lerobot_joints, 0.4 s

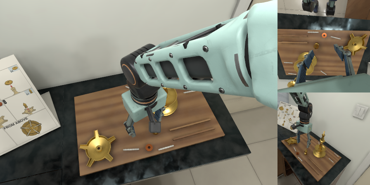R joints 16 23 33 117 -17 45 5, 442 92 111, 1 1 -100, -38 92 0, 84. Torso joints 338. Base. Camera 206 119 657, 55 -4 -83, -14 -99 -5
{"j1.pos": 15.9, "j2.pos": 22.6, "j3.pos": 33.4, "j4.pos": 116.8, "j5.pos": -17.3, "j6.pos": 44.6, "j7.pos": 5.2, "grip.pos": 61, "t1.pos": 337.9, "forward.pos": 0.0, "left.pos": 0.0, "turn_left.pos": 0.0}

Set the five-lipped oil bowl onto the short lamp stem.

{"j1.pos": 3.1, "j2.pos": 30.0, "j3.pos": 37.5, "j4.pos": 114.3, "j5.pos": -26.2, "j6.pos": 43.7, "j7.pos": 6.8, "grip.pos": 91, "t1.pos": 338.2, "forward.pos": -0.1, "left.pos": 0.1, "turn_left.pos": 0.0}
